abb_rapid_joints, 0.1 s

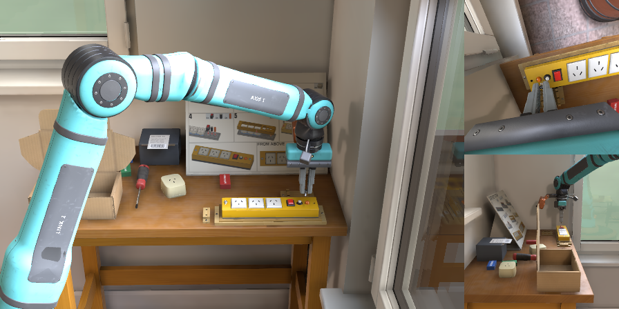R joints 19 18 95 0 67 -60, 773 -247 88, 0 1 -100, -66 75 1, 8. Base. Camera -410 -989 918, 68 57 -47, 64 -77 0
MoveAbsJ [19.2,18.3,95.0,0.5,66.7,-60.4], vmax, fine, tool0;
g_MoveTo 7.7;
Set_base [0.0,0.0,0.0];

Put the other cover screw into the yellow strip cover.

MoveAbsJ [20.2,20.4,93.4,0.3,65.9,-61.3], vmax, fine, tool0;
g_MoveTo 0.0;
Set_base [0.0,0.1,0.0];
